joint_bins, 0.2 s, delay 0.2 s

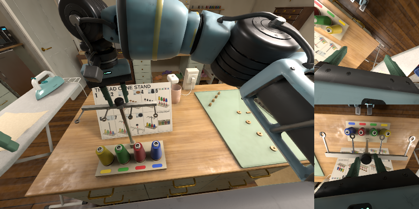R joints 129 -5 -88 73 -69 98 -117, 424 93 343, 0 -2 -100, -27 96 -2, 39. L joints 133 89 -86 132 -68 111 -107, 280 396 311, 0 0 -100, -43 90 0, 110. Torso joints 477. Base. Camera 148 -8 564, 74 -7 -67, -10 -100 0

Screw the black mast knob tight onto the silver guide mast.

128 128 128 128 128 128 127 0 128 128 128 128 128 128 128 255 128 128 128 128
